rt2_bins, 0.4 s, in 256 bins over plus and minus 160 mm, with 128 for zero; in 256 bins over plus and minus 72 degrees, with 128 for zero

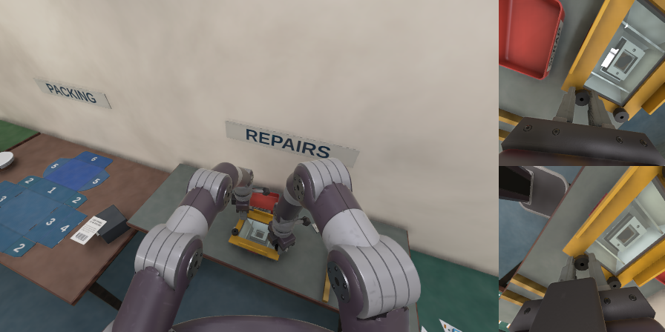R 419 -96 1052, 0 1 -100, 86 50 0, 26. L 561 39 1051, 0 0 -100, -100 4 0, 26. Base. Camera 25 1 1839, 72 2 -69, 3 -100 0

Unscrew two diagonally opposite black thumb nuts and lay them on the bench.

0 128 128 128 127 128 218 255 128 128 128 127 128 218 254 128 128 128
